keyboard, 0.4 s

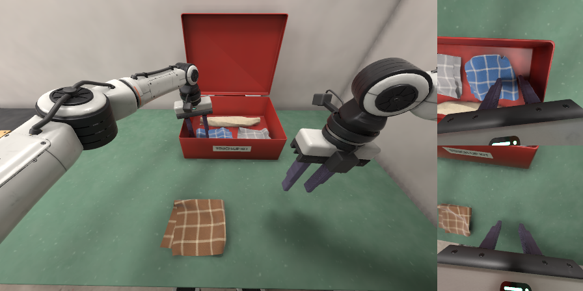R 202 350 199, -8 100 0, 100 8 -2, 49. L -78 441 485, 9 100 1, -98 9 -17, 47. Base. Head 0 46. Camera 1280, 0 72 70, 100 0 0

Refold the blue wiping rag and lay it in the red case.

L> f13
